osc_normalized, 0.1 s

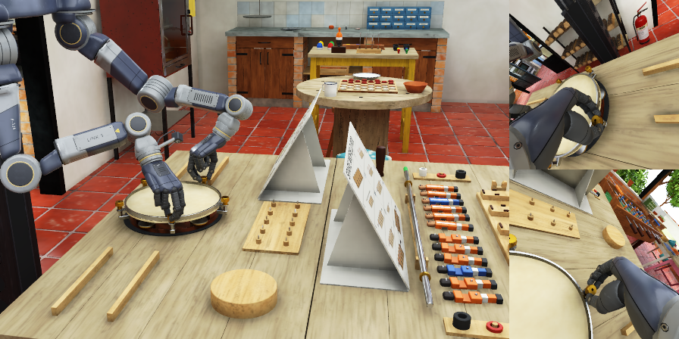R 487 -147 70, -1 0 -100, 79 -62 -1, 13, tips 14 33 124, 24 61 125, 6 61 125, -10 43 56, -22 42 51. L 489 140 69, 1 -1 -100, 88 48 0, 14, tips 16 -32 124, 23 -60 124, 6 -62 125, -10 -43 56, -22 -42 51. Base. Camera 962 -1412 654, -19 93 -33, 98 20 -1

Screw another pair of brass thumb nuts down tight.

[0.000, -0.003, -0.001, 0.002, -0.002, -0.334, 0.99, 0.000, 0.000, 0.000, 0.000, 0.000, 0.000, 0.000, 0.000, 0.000, 0.000, 0.000, 0.000, 0.000, 0.000, 0.000, 0.003, 0.000, -0.001, -0.003, 0.003, -0.332, 1.00, 0.000, 0.000, 0.000, 0.000, 0.000, 0.000, 0.000, 0.000, 0.000, 0.000, 0.000, 0.000, 0.000, 0.000, 0.000, 0.000, 0.000, 0.000]
